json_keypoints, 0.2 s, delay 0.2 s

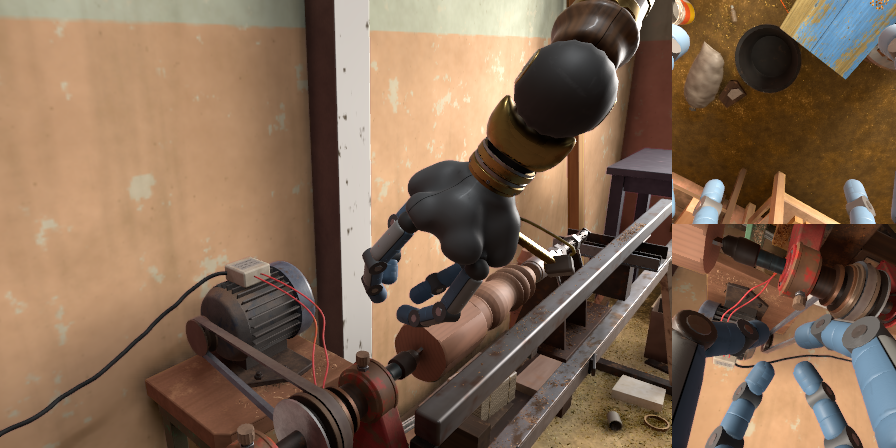R 596 -616 912, 35 -45 -82, 93 23 28, 39, tips 0 -31 179, 27 0 179, 0 27 179, -27 0 179. L 585 -33 1054, 1 -10 -100, -92 -38 3, 195, tips 0 110 179, 110 0 179, 0 -110 179, -110 0 179. Camera 802 -101 1171, -23 -92 -30, -97 25 -3
{"right": {"points": [553.1, -562.7, 1011.0, 568.3, -622.8, 904.1, 623.0, -609.4, 920.5], "thumb": [0.0, -31.3, 178.8], "index": [26.9, 0.0, 178.9], "middle": [0.0, 27.0, 178.9], "ring": [-27.0, 0.0, 178.9]}, "left": {"points": [584.4, -20.9, 1173.2, 486.0, -73.9, 1057.1, 685.0, 8.3, 1050.6], "thumb": [0.0, 109.8, 178.8], "index": [109.8, 0.0, 178.8], "middle": [0.0, -109.8, 178.8], "ring": [-109.8, 0.0, 178.8]}}

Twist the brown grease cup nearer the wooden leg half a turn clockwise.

{"right": {"points": [566.8, -542.6, 979.7, 590.0, -614.6, 882.8, 637.6, -591.1, 891.6], "thumb": [0.0, -26.9, 179.3], "index": [25.9, 0.0, 178.9], "middle": [0.0, 26.0, 178.9], "ring": [-26.0, 0.0, 178.9]}, "left": {"points": [584.4, -21.0, 1173.4, 486.0, -74.1, 1057.2, 685.1, 8.0, 1050.8]}}
